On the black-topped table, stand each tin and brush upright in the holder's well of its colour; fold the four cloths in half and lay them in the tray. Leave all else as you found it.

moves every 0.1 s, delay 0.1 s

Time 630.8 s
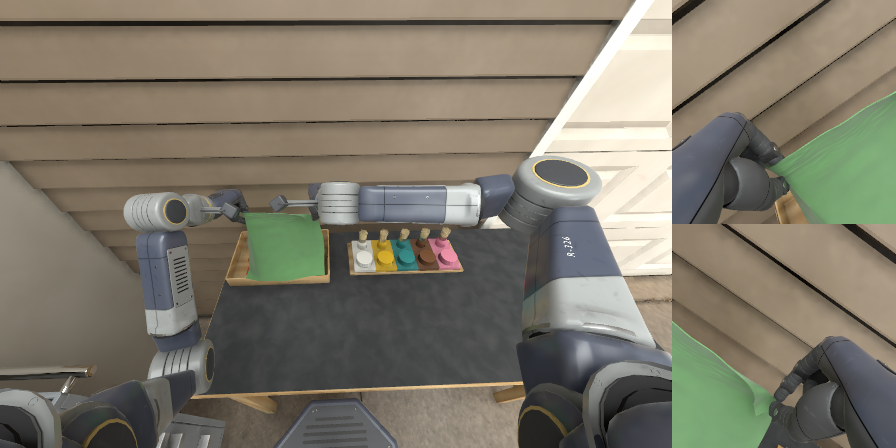C545 R489604358483596522486476596000t516540623i516555625m507545563r490543556l478542551e579552313 L442607357515596523493524403000t507454623i520454624m506455563r490457556l478458551e432624272

R500504516502500501500e498503501 L499504516502500500500
R500508515502500500500 L500507515502500500500
R500510514502500500500 L500509514503500500500
R500511513502500501500 L500512513
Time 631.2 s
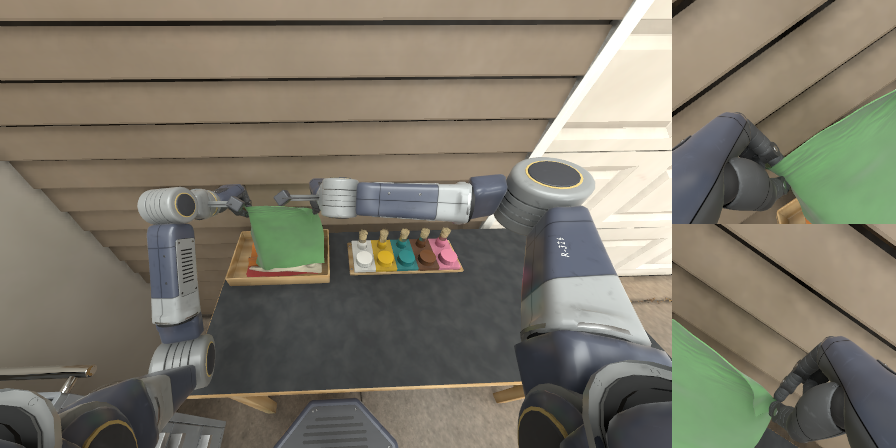C545 R488606366483596524486474595000t516540623i516555625m507545563r490543556l478542551e578553313 L442609365515596525493526404000t507454623i520454624m506455563r490457556l478458551e432623274

R500511512502500501500 L500512512502500499500
R500512511502500500500 L500512511502500499500
R500511510502500500500 L500511510502500500500
R501509509 L500509509
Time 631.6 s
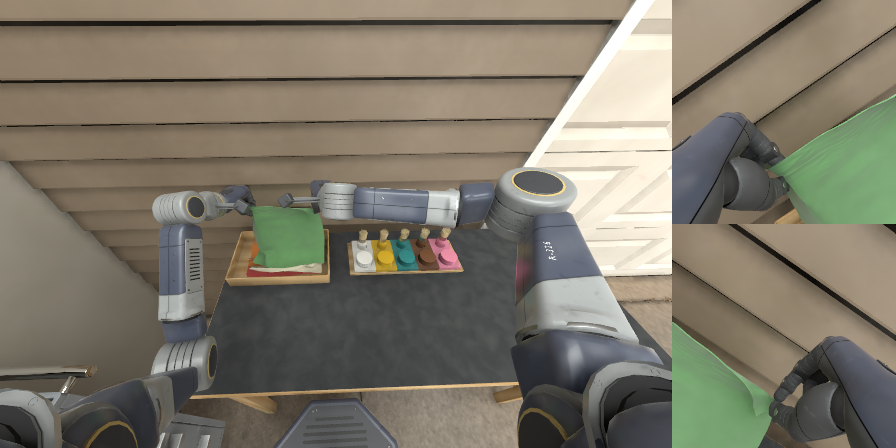C545 R488612372482595526486471595000t516540623i516555625m507545563r490543556l478542551e577558314 L441615371516595527493529404000t507454623i520454624m506455563r490457556l478458551e433624273

R501507507502500501500 L500507507502499500500
R500505505 L500505505
R500502503 L500502502
R501500500
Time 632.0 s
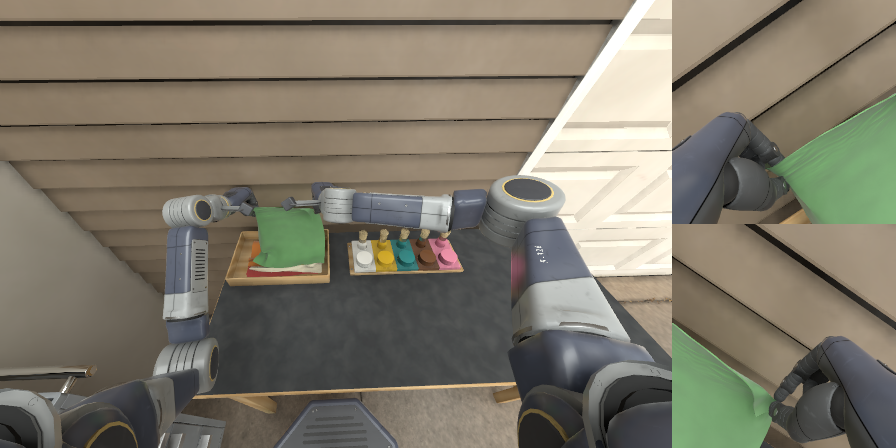C545 R488615376481594528486469594000t516540623i516555625m507545563r490543556l478542551e576561314 L441618374516594529494531405000t507454623i520454624m506455563r490457556l478458551e434624272

Re498497501
hold
R500499499
hold
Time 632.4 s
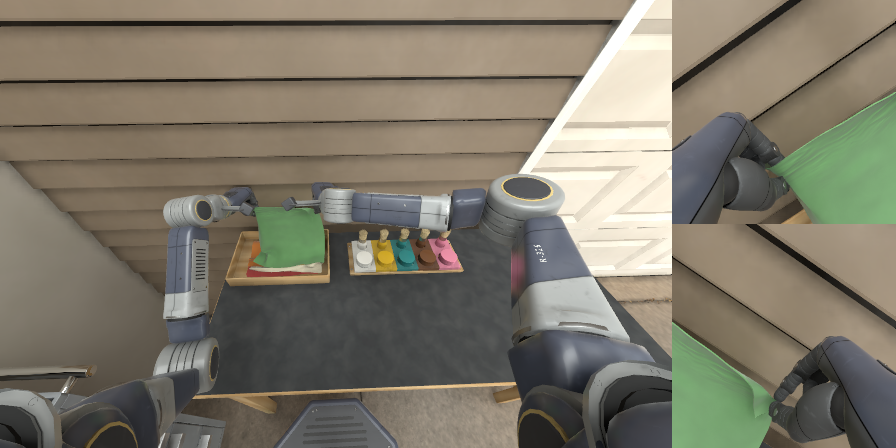C545 R488616376481594528486469594000t516540623i516555625m507545563r490543556l478542551e576560314 L441619375516594530494531405000t507454623i520454624m506455563r490457556l478458551e434624272

hold
hold
L500499499
hold
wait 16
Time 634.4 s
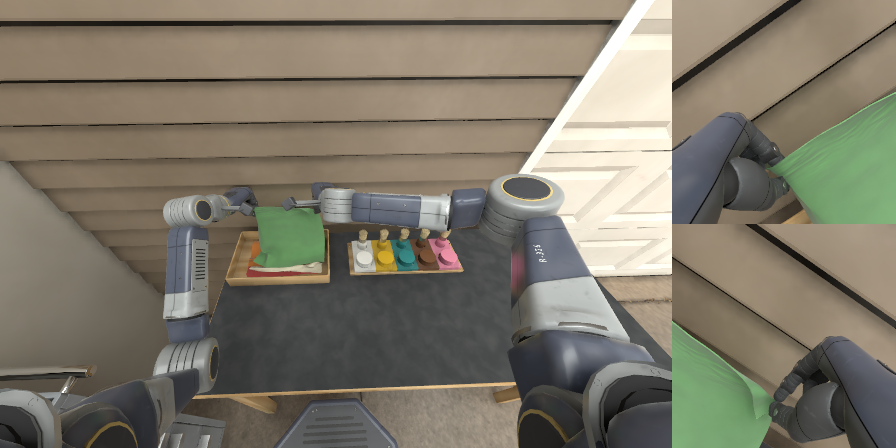C545 R488616376481594528486469594000t516540623i516555625m507545563r490543556l478542551e576560314 L441619375516594530494531405000t507454623i520454624m506455563r490457556l478458551e434624272

hold
hold
hold
hold
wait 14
